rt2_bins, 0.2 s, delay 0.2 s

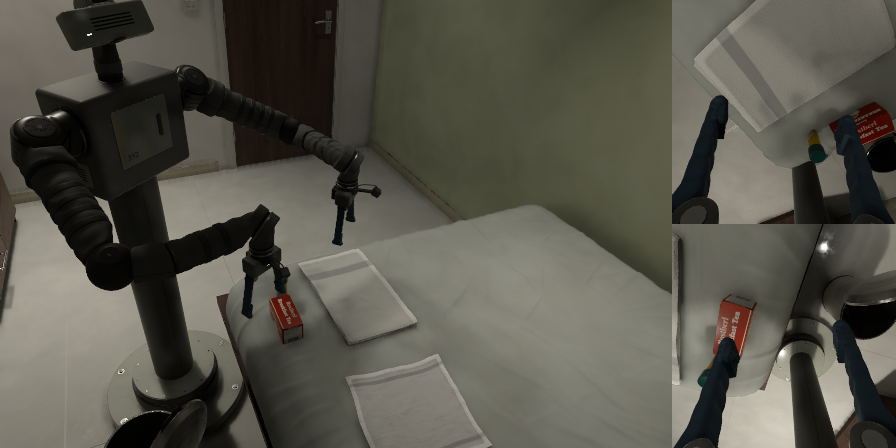R 521 -61 813, -1 -1 -100, -17 -98 1, 110. L 565 324 829, 0 0 -100, 17 -99 0, 124. Camera 1096 -800 1717, -37 73 -57, 88 47 4

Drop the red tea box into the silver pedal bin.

0 121 155 108 128 127 103 29 128 128 128 128 128 128 0
